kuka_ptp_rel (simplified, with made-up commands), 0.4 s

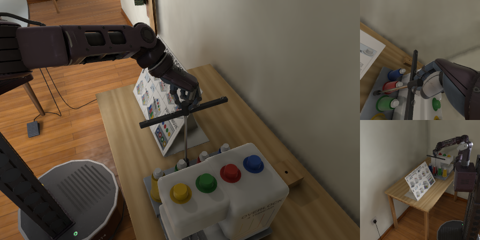R joints 30 123 -45 112 -109 57 -118, 312 -561 321, -13 -15 -98, 66 -75 3, 13, tips 13 25 104, 21 50 105, 5 51 105, -9 36 47, -18 35 43. Torso joints 637. Base. Camera -54 -887 769, 50 48 -72, 67 -74 -2

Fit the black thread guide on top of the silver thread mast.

PTP_REL {A1 -0.01, A2 0.02, A3 0.00, A4 0.06, A5 -0.03, A6 0.01, A7 0.06}
GRIP(20.6)
SET_thumb({thumb_x -3.8, thumb_y -25.2, thumb_z 7.3})
SET_index({index_x 3.1, index_y 16.2, index_z 4.0})
SET_middle({middle_x 0.6, middle_y 13.8, middle_z 4.5})
